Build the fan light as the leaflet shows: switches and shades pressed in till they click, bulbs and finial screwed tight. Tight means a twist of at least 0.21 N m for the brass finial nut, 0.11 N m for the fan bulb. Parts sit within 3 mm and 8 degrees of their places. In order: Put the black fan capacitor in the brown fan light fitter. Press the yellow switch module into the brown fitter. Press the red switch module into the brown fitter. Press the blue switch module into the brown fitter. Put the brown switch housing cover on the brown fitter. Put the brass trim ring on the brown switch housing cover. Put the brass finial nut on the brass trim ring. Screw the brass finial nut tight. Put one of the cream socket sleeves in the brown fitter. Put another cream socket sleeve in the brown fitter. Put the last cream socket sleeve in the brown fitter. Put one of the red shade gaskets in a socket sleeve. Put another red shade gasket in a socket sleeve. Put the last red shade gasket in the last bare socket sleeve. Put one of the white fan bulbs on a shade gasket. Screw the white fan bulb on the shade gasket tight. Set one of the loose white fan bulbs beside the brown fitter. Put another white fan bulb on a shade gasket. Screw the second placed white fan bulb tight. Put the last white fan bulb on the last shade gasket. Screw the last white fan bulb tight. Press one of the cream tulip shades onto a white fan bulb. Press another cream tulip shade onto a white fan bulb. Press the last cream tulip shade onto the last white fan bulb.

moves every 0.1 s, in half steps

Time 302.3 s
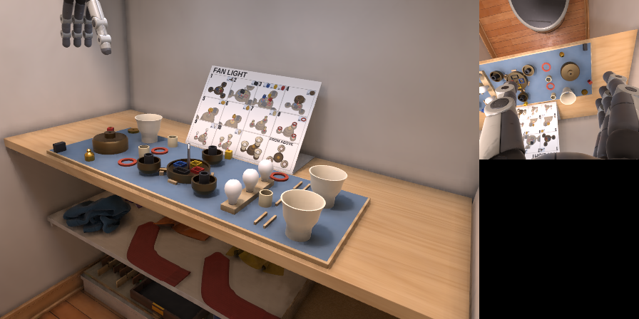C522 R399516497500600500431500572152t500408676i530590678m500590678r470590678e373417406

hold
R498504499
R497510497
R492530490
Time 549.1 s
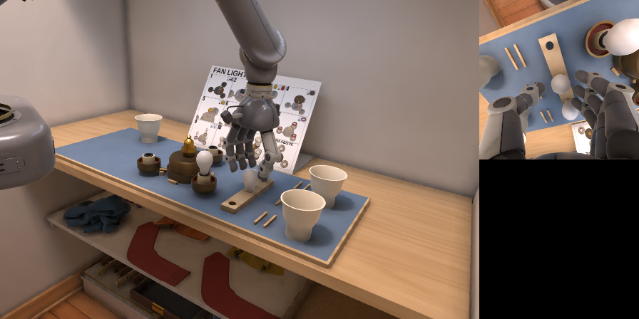C522 R510580449500600499440500580052t500461676i530537678m500537678r470537678e454439413

R500524500
R500516500
R500508500
hold
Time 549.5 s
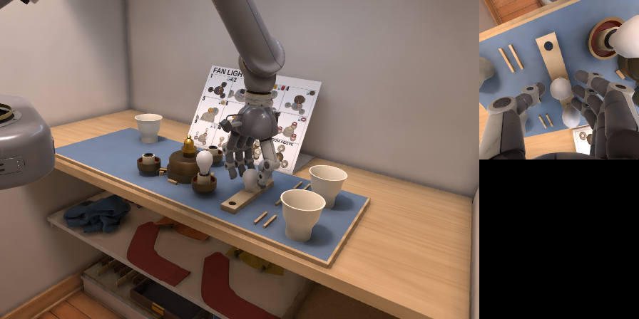C522 R510584449500600499440500580052t500461676i530537678m500537678r470537678e455441414

R500500500
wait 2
Rt500508500i500492500m500492500r500492500
Rt500511500i500489500m500488500r500488500
Rt500507500i500493500m500493500r500493500
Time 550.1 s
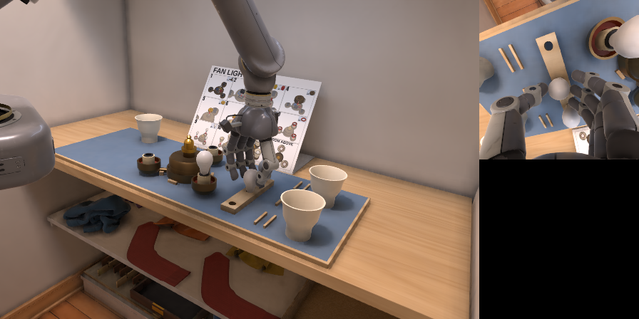C522 R510584449500600499440500580041t500467676i530531678m500531678r470531678e455441414

Ri500499500m500498500r500499500
Rt500505499i500500499m500497499r500500499
Rt500508497i500498499m500495498r500498499
R500498500
R500490500t500508498i500496500m500493498r500496500
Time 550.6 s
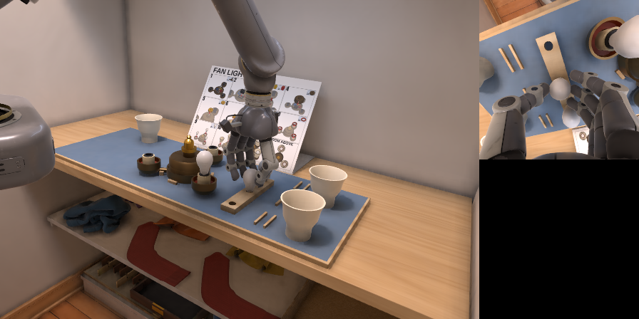C522 R510584449500600499440500580037t500471675i530527677m500531678r470527677e455441414

R497472505502496501500m500491498
R493446510502490501500r500498500e473474492
R481432531500472500500m500490498r500499500e463468494
R466428564500446500500t500507499i500499500r500499500
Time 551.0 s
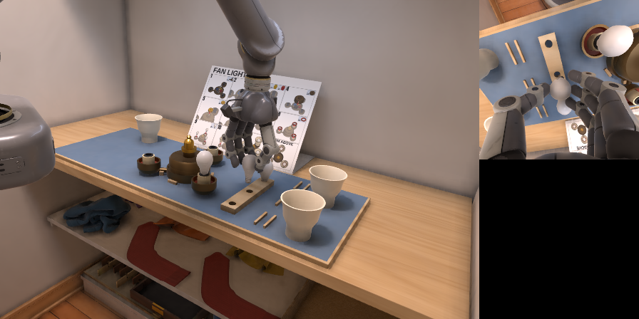C522 R508574453500600501431500573037t500471675i530524677m500531678r470524677e450436412

R454440591498422499500
R442464612498404499500
R434488624499394502500t500508498i500499500m500489498r500499500
R435502626499392502500
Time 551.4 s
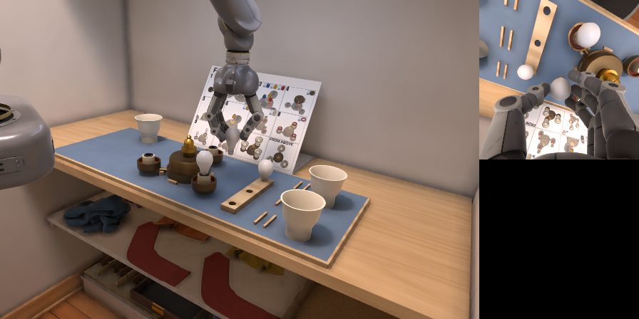C522 R498565473501600500402501521036t500472676i530524677m500531678r470523677e447435415

R439510617500400500500
R448516599502414501500
R462516573502438501500
R480512539503466499500i500499500m500487497r500499500
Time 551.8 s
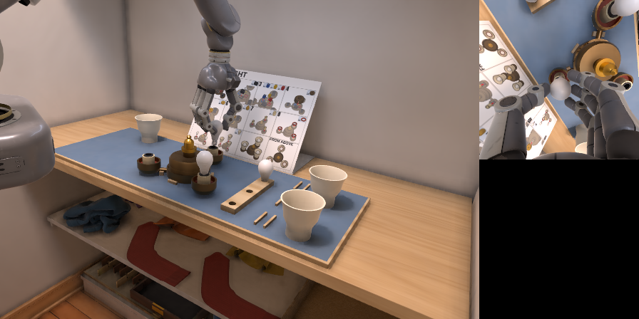C522 R485567497500600499413500451036t500472676i530523677m500532679r470523677e449443425

R491504516503484499500
R497500503
R500500500
hold
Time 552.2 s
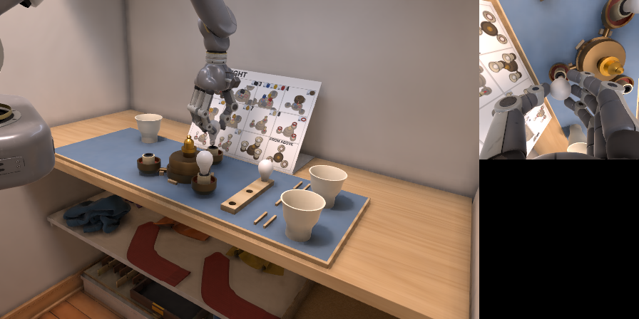C522 R483569500500600500419500442036t500472676i530522677m500531679r470522677e449444426

hold
hold
R500502500504500506500
R503504499509500513500
R503506497510500511500
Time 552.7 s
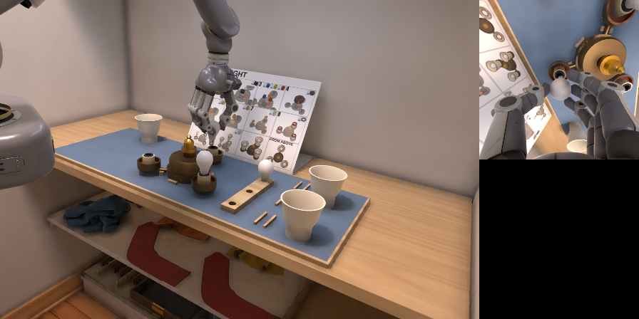C522 R483569500496600503419498442036t500472676i530522677m500531679r470522677e452445423

R501506498506500505500e521506483
R497508501e516508490
R500508500e508506497
R502508501e504504502
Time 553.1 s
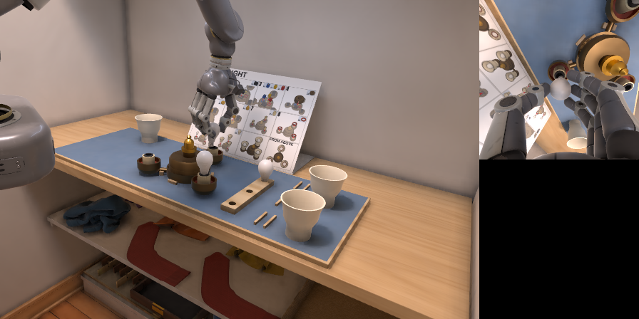C522 R483571500493600506419498442036t500472676i530522677m500531679r470522677e455446421

R500508500
R500510500
R498512499
R498510499
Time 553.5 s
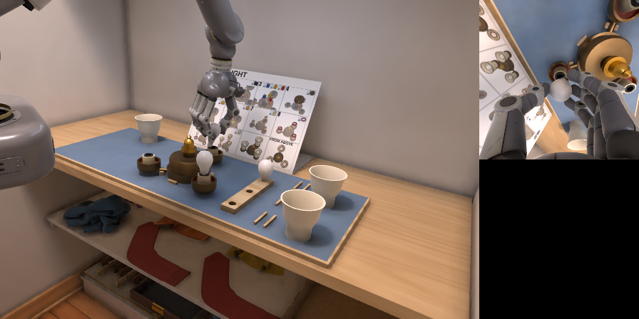C522 R483572500493600506419498442034t500472675i530522677m500530679r470522677e456447422

R500504500
Rt500507498i500499500r500499500
Ri500498500
Rt500506499r500498500
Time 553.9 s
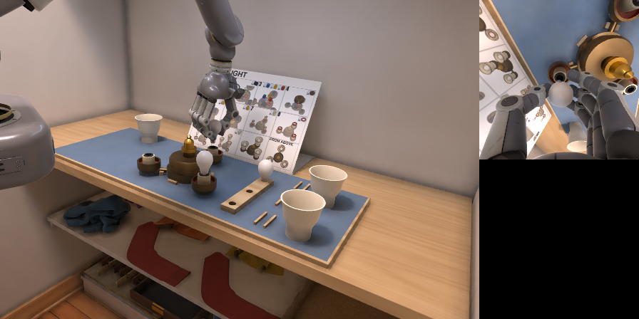C522 R483573500493600506419498442025t500476674i530521677m500525677r470521677e456447422

Rt500502500i500499500m500497500r500499500
Rt500498500i500501500m500501500r500501500
Rt500496500i500503500m500503500r500503500
Rt500495500i500505500m500504500r500504500
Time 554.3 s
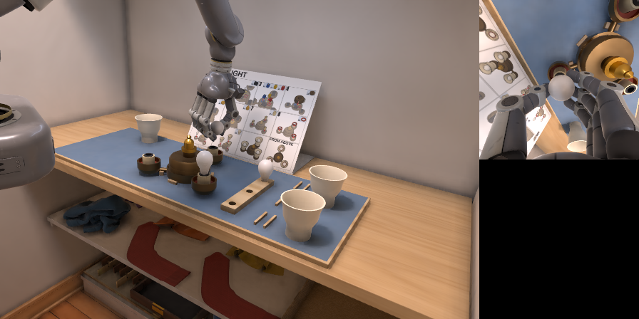C522 R483573500493600506419498442026t500476675i530522677m500525677r470522677e456447422

Rt500495500i500505500m500505500r500505500
Rt500492500i500509500m500508500r500509500
Rt500492501i500508501m500506501r500509501
Rr500507501
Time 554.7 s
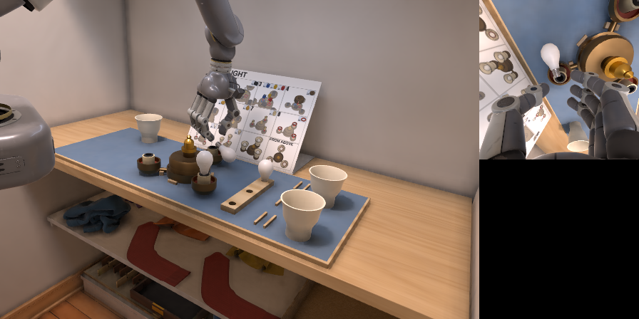C522 R483573500493600506419498442041t500468675i530530677m500532678r470530677e456447422

Rt500496501i500504501
hold
Rr500501500
Rt500499500
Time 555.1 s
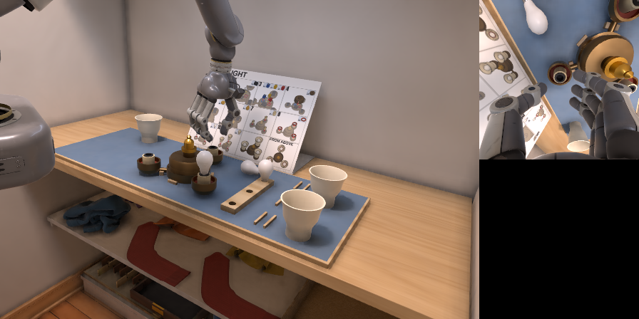C522 R483573500493600506419498442046t500465676i530534678m500534678r470533678e456447422

R498500499497500497500
R498498499494500495500
R497496501494500493500
R500498500494500493500
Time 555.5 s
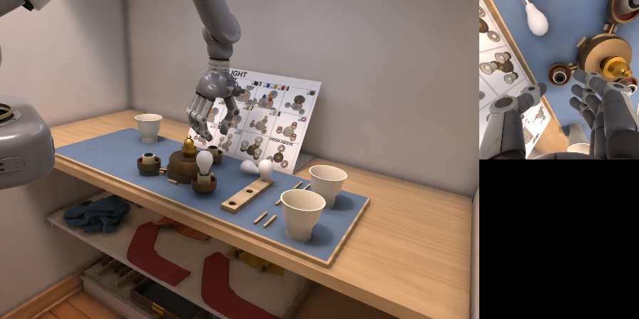C522 R483573500497600503419499442046t500464676i530534678m500534678r470534678e454446424

R498500499494500495500
R498500499495500496500
R498500499
hold
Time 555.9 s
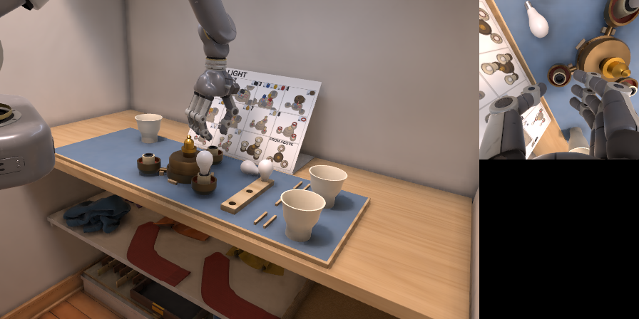C522 R483572500500600500419500442046t500464676i530534678m500534678r470534678e452446426

hold
hold
Rt500504500i500496500m500495500r500496500
Rt500505500i500495500m500494500r500495500
Ri500495500m500494500
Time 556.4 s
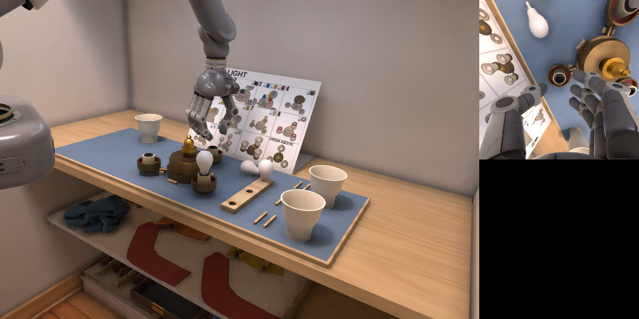C522 R483572500500600500419500442041t500466676i530531678m500530678r470531678e452446426

Rt500505500i500495500m500494500r500495500
Rt500505500i500495500r500495500
Rt500501500i500499500m500499499r500500501
Rt500504499i500498500m500497499r500499500
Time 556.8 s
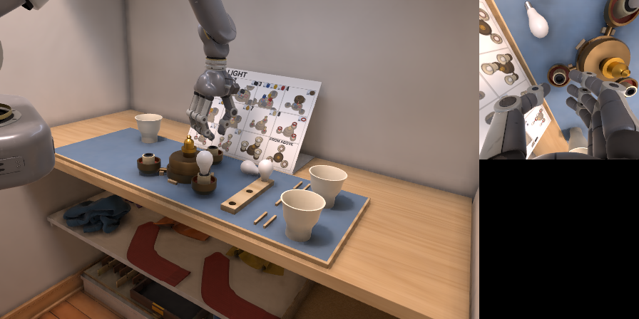C522 R483573500500600500419500442031t500471676i530526678m500525678r470527678e452446426

Rt500502500m500499500r500498500
R500500500500504500500t500503499m500498499
R502500501500528500500t500506498i500496499m500497499r500496499
R502500501500554500500t500500501i500499500m500501500r500499500
